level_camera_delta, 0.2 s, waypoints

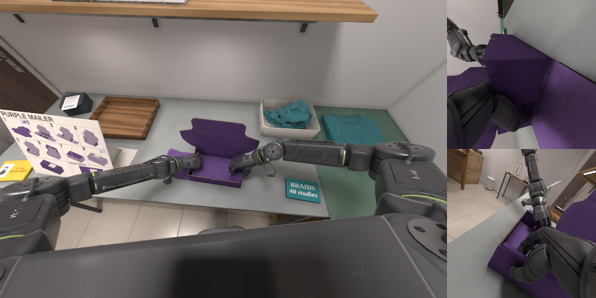R 67 611 258, -14 97 -18, -98 -11 16, 33, tips 13 18 104, 18 61 105, 4 65 105, -11 65 102, -23 62 92. L -127 643 350, 11 69 72, -99 5 11, 0, tips 11 -26 104, 17 -36 103, 3 -36 104, -10 -39 100, -22 -40 91. Base. Head -6 57. Camera 663, 0 84 54, 100 0 0

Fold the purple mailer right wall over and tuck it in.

R504510500500500502489t500509498i500496499m500498500r500499500l500498500 L500502501500500500500t505472488i497516490m502506496r500500500l500500500
